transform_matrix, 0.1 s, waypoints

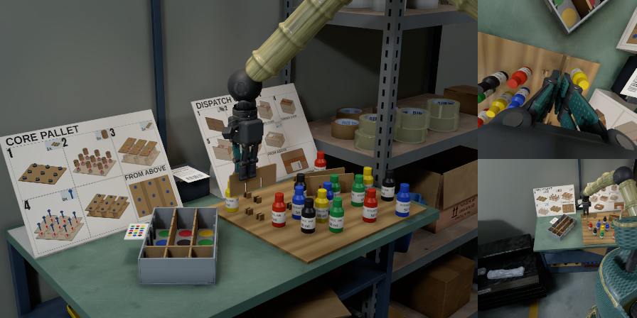R 846 -293 138, -1 0 -100, 84 -55 -1, 3. Base. Camera 368 1042 670, 33 -88 -33, -94 -35 0
matrix: 0.546 0.838 -0.008 0.846 0.838 -0.546 -0.003 -0.293 -0.007 -0.005 -1.000 0.138; gripper: 0.003
base: 0.000 0.000 0.000

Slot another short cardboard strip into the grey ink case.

matrix: 0.690 0.724 -0.008 0.870 0.724 -0.690 -0.002 -0.222 -0.007 -0.005 -1.000 0.145; gripper: 0.000
base: 0.000 0.000 -0.001
